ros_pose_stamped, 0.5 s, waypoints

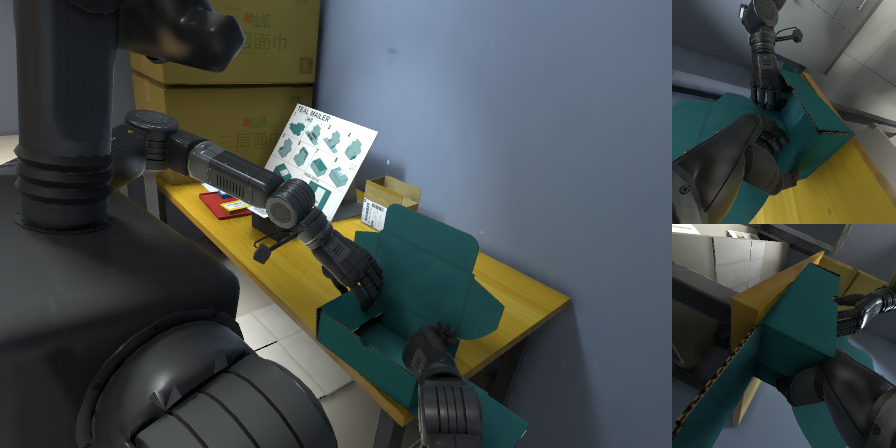R 533 -168 50, 94 -9 -32, 9 100 -3, 0, tips 15 43 123, 22 55 126, 6 53 126, -11 43 119, -28 49 109. L 510 25 74, 47 -6 -88, 6 100 -4, 40, tips 15 -19 124, 21 -76 125, 4 -72 125, -12 -72 121, -28 -74 109. Base. Camera -44 -362 549, 70 57 -43, 67 -74 10
right_pose: {position: {x: 0.5325, y: -0.1682, z: 0.0497}, orientation: {x: 0.025, y: 0.812, z: -0.039, w: 0.582}}
right_gripper: {position: 0.0000}
right_thumb: {thumb_x: 0.0147, thumb_y: 0.0426, thumb_z: 0.1225}
right_index: {index_x: 0.0220, index_y: 0.0547, index_z: 0.1257}
right_middle: {middle_x: 0.0061, middle_y: 0.0533, middle_z: 0.1260}
right_ring: {ring_x: -0.0112, ring_y: 0.0431, ring_z: 0.1195}
right_little: {little_x: -0.0278, little_y: 0.0495, little_z: 0.1094}
left_pose: {position: {x: 0.5099, y: 0.0254, z: 0.0740}, orientation: {x: 0.023, y: 0.969, z: -0.025, w: 0.243}}
left_gripper: {position: 0.0399}
left_thumb: {thumb_x: 0.0147, thumb_y: -0.0188, thumb_z: 0.1244}
left_index: {index_x: 0.0213, index_y: -0.0756, index_z: 0.1253}
left_middle: {middle_x: 0.0040, middle_y: -0.0717, middle_z: 0.1253}
left_ring: {ring_x: -0.0125, ring_y: -0.0720, ring_z: 0.1215}
left_little: {little_x: -0.0278, little_y: -0.0742, little_z: 0.1094}
base: {forward: 0.0000, left: 0.0000, turn_left: 0.000}

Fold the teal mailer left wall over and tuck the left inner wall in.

right_pose: {position: {x: 0.5325, y: -0.1685, z: 0.0413}, orientation: {x: 0.024, y: 0.804, z: -0.040, w: 0.593}}
right_thumb: {thumb_x: 0.0199, thumb_y: 0.0757, thumb_z: 0.1027}
right_index: {index_x: 0.0191, index_y: 0.0327, index_z: 0.1147}
right_middle: {middle_x: 0.0046, middle_y: 0.0421, middle_z: 0.1195}
right_ring: {ring_x: -0.0112, ring_y: 0.0430, ring_z: 0.1195}
right_little: {little_x: -0.0276, little_y: 0.0503, little_z: 0.1094}
left_pose: {position: {x: 0.5009, y: 0.0251, z: 0.0990}, orientation: {x: 0.030, y: 0.985, z: -0.085, w: 0.147}}
left_gripper: {position: 0.0304}
left_thumb: {thumb_x: 0.0155, thumb_y: -0.0218, thumb_z: 0.1246}
left_index: {index_x: 0.0213, index_y: -0.0714, index_z: 0.1251}
left_middle: {middle_x: 0.0040, middle_y: -0.0721, middle_z: 0.1250}
left_ring: {ring_x: -0.0125, ring_y: -0.0726, ring_z: 0.1215}
left_little: {little_x: -0.0279, little_y: -0.0748, little_z: 0.1094}
base: {forward: 0.0000, left: -0.0001, turn_left: 0.000}
